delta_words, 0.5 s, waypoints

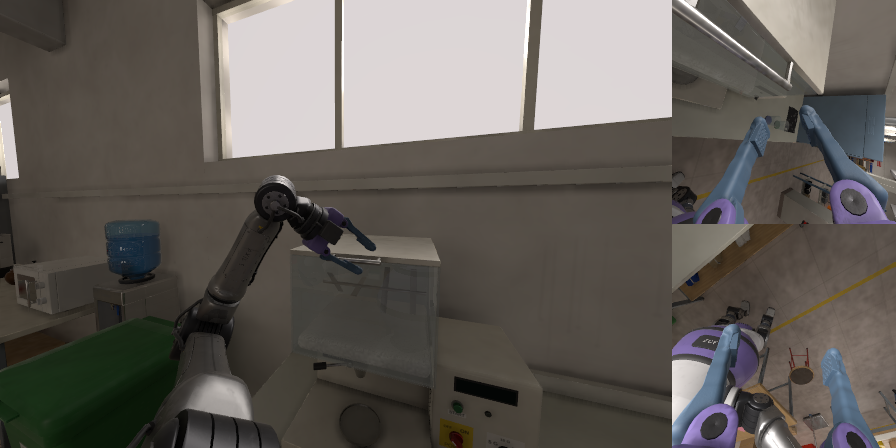R 445 88 -172, 0 100 0, 42 0 -91, 100. L 53 105 464, 75 57 34, 53 -82 22, 40. Camera 1471, 0 8 100, 100 0 0

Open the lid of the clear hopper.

R right 0 L left 49 down 7 away 45 tipnear 6 ccw 22 tipright 16
